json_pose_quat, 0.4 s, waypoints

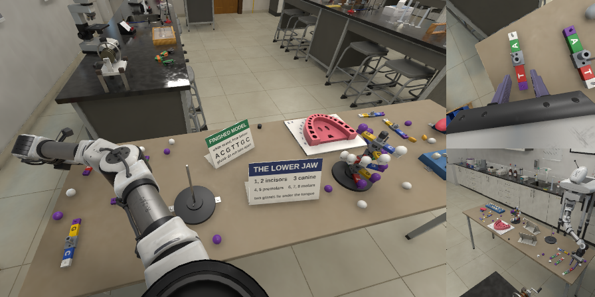R 865 419 53, 47 -11 -87, -24 -97 -1, 40. Base. Head -13 46. Camera 249 -18 654, 68 -15 -72, -22 -98 0
{"arm": {"position": [0.865, 0.419, 0.053], "rotation": [0.025, 0.961, -0.120, 0.250], "gripper": 0.040}, "base": [0.000, 0.000, 0.000], "head": [-0.219, 0.801]}

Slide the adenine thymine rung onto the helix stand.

{"arm": {"position": [0.868, 0.420, 0.021], "rotation": [0.028, 0.961, -0.114, 0.249]}}
